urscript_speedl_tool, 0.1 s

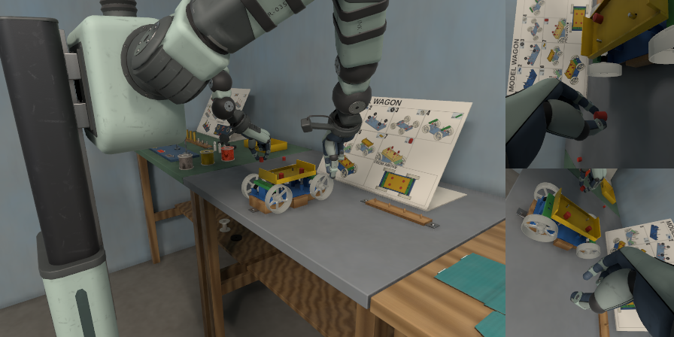R 168 232 738, -1 100 0, 1 0 100, 13, tips 12 21 105, 13 57 105, 5 37 62, -9 34 55. L 16 273 1048, 5 93 37, -100 3 7, 3, tips 13 -28 105, 13 -50 106, 5 -36 58, -9 -34 51. Base. Camera 374, -1 28 96, 100 4 0

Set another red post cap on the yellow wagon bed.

speedl(in_tool([0.000, 0.000, 0.000, 0.00, 0.00, 0.00]), a=5) # right
rq_move(214) # right
set_thumb([0.000, 0.000, 0.000]) # right
set_index([0.000, 0.000, 0.000]) # right
set_middle([0.000, 0.000, 0.000]) # right
set_ring([0.000, 0.000, 0.000]) # right
speedl(in_tool([0.187, -0.090, -0.122, 0.26, 0.01, 0.66]), a=5) # left
rq_move(254) # left
set_thumb([0.000, 0.000, 0.000]) # left
set_index([0.000, 0.000, 0.000]) # left
set_middle([0.000, 0.000, 0.000]) # left
set_ring([0.000, 0.000, 0.000]) # left
set_base([0.000, 0.000, 0.00])
